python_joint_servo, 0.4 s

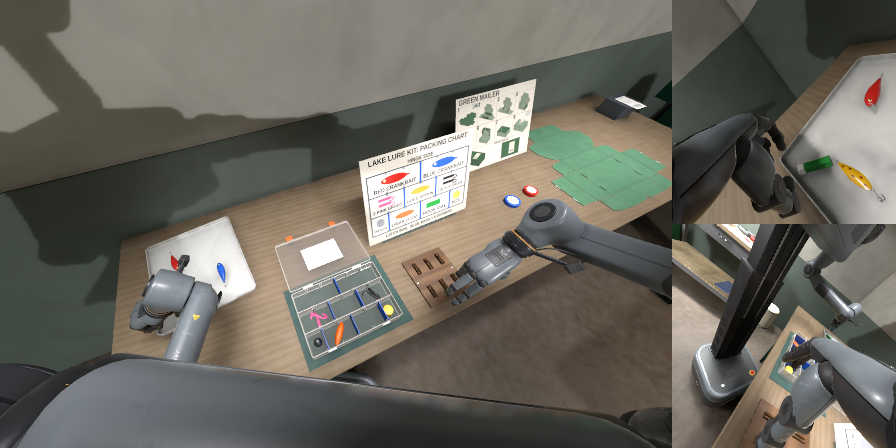R joints 33 84 -66 92 -54 73 59, 376 -300 155, -6 5 -100, -50 86 7, 96, tips 17 -13 122, 29 105 124, 6 107 125, -13 40 66. L joints -33 11 2 118 -24 -93 101, 251 465 66, 1 1 -100, 29 -96 0, 22, tips 17 -18 109, 26 -71 109, 6 -44 74, -13 -40 66. Torso joints 804. Base. Head 6 54. Camera 123 8 729, 58 6 -81, 10 -99 0
right.servo_j([0.580, 1.457, -1.147, 1.612, -0.935, 1.281, 1.034])
right.gripper.move(0.096)
right.move_thumb(0.017, -0.013, 0.122)
right.move_index(0.029, 0.105, 0.124)
right.move_middle(0.006, 0.107, 0.125)
right.move_ring(-0.013, 0.040, 0.066)
left.servo_j([-0.568, 0.193, 0.030, 2.051, -0.412, -1.625, 1.771])
left.gripper.move(0.022)
left.move_thumb(0.017, -0.018, 0.109)
left.move_index(0.026, -0.071, 0.109)
left.move_middle(0.006, -0.044, 0.074)
left.move_ring(-0.013, -0.040, 0.066)
torso.move(0.804)
base.move(0.000, 0.000, 0.000)
head.move(0.105, 0.946)

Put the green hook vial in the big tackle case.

right.move_index(0.030, 0.106, 0.123)
left.gripper.move(0.019)
left.move_thumb(0.017, -0.021, 0.108)
left.move_index(0.026, -0.070, 0.108)
left.move_middle(0.006, -0.044, 0.072)
left.move_ring(-0.013, -0.040, 0.064)
